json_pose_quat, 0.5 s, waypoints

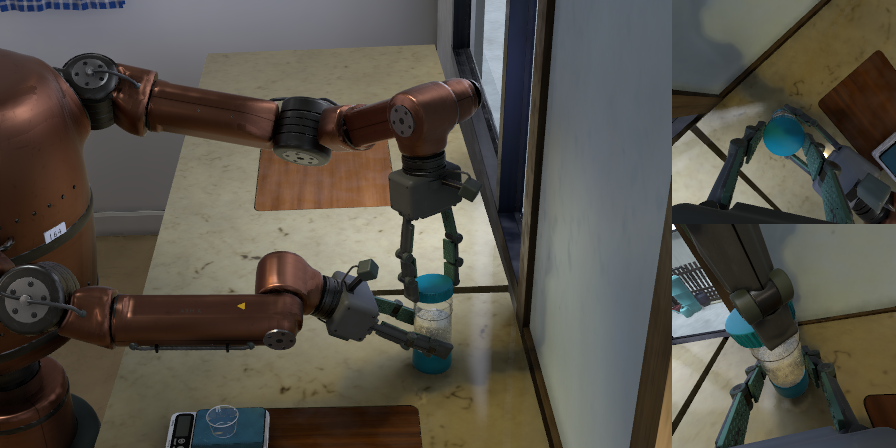R 690 410 55, 49 71 -50, 83 -57 0, 57. L 686 411 156, 11 -2 -99, -20 -98 0, 64. Camera 1490 -545 983, -63 59 -50, 70 71 -3
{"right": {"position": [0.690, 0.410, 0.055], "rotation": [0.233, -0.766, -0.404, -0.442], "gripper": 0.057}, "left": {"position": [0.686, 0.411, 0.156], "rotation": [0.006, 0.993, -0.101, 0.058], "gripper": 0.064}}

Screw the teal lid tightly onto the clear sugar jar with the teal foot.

{"right": {"position": [0.691, 0.410, 0.055], "gripper": 0.047}, "left": {"position": [0.689, 0.410, 0.147], "gripper": 0.053}}
